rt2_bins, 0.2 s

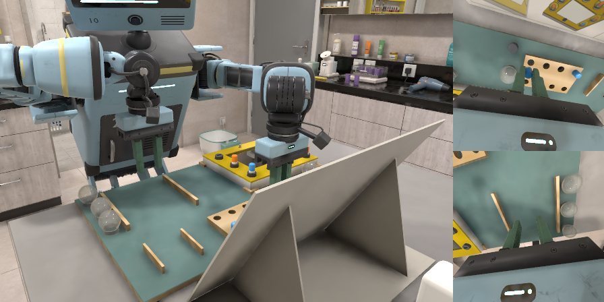R 446 -117 119, 0 0 -100, 5 -100 0, 32. L 641 97 76, 0 0 -100, 6 -100 0, 15. Base. Camera 1111 -360 420, -77 52 -37, 56 83 0

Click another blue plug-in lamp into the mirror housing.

0 128 128 128 128 128 128 182 110 147 144 128 128 128 240 128 128 128
